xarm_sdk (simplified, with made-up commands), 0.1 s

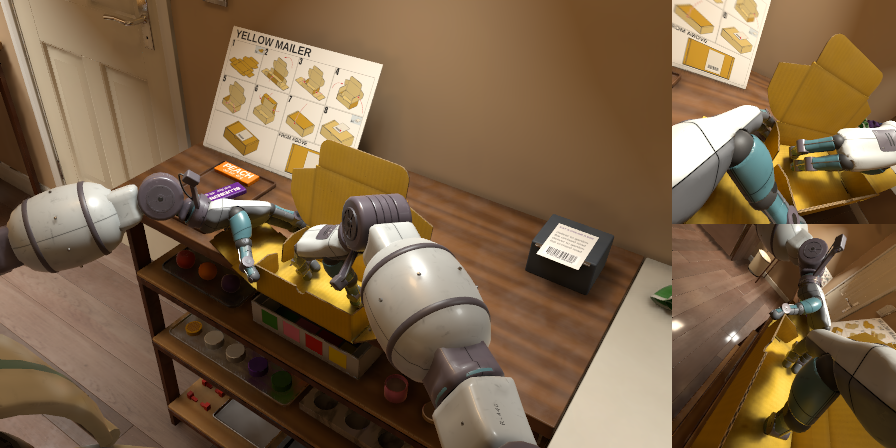R 746 -4 864, 28 0 -96, 6 100 2, 88, tips 24 3 154, 30 112 154, 6 111 154. L 739 97 880, -9 -86 -50, -99 3 13, 119, tips 19 23 146, 29 -145 141, 6 -138 149. Base. Camera 56 -507 1624, 66 47 -59, 59 -81 1
right.set_servo_cartesian([746.4, -4.4, 864.3, 178.9, 16.5, 176.2])
right.set_gripper_position(632)
right.move_thumb(23.6, 2.7, 153.5)
right.move_index(30.0, 111.8, 154.5)
right.move_middle(6.1, 111.2, 154.1)
left.set_servo_cartesian([738.5, 96.8, 880.1, 165.8, -58.9, -79.5])
left.set_gripper_position(850)
left.move_thumb(18.8, 23.3, 145.6)
left.move_index(29.1, -144.8, 141.5)
left.move_middle(5.5, -138.4, 149.4)
base.move(0.0, 0.0, 0.0)

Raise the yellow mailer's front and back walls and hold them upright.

right.set_servo_cartesian([746.5, -6.0, 850.8, 177.7, 16.0, 175.4])
right.set_gripper_position(607)
right.move_thumb(29.1, 5.7, 153.5)
right.move_index(30.0, 110.3, 154.5)
left.set_servo_cartesian([740.6, 96.4, 880.1, 165.9, -58.9, -79.7])
left.move_thumb(18.8, 15.3, 148.1)
left.move_index(29.1, -139.8, 144.5)
left.move_middle(7.5, -128.8, 152.5)
